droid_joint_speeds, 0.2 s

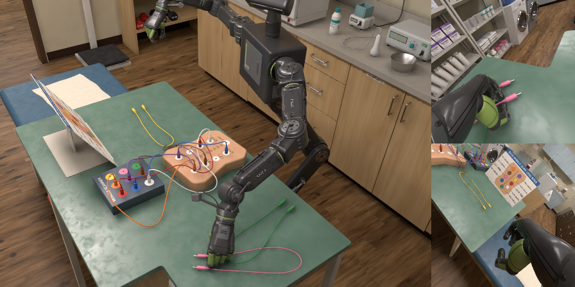R joints 82 91 -61 101 110 -77 -23, 403 -430 1109, -1 1 -100, 81 58 0, 11, tips 17 28 107, 17 66 108, 6 43 74, -10 40 66, -21 39 60. L joints 76 67 -92 48 67 -43 70, 538 688 896, 23 -9 -97, -36 -93 0, 3, tips 18 -33 106, 19 -58 108, 6 -44 74, -10 -40 66, -22 -39 60. Torso joints 433. Base. Camera 806 1438 1989, -28 -73 -62, -94 35 1

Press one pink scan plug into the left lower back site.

[0.00, 0.00, 0.00, 0.00, 0.00, 0.00, 0.00, 0.88, 0.000, 0.000, 0.000, 0.000, 0.000, 0.000, 0.000, 0.000, 0.000, 0.000, 0.000, 0.000, 0.000, 0.000, 0.000, 0.00, 0.00, 0.00, 0.00, 0.00, 0.00, 0.00, 1.00, 0.004, 0.003, -0.001, -0.001, 0.015, -0.001, 0.000, 0.000, 0.000, 0.000, 0.000, 0.000, 0.000, 0.000, 0.000, 0.000, 0.000, 0.000, 0.00]
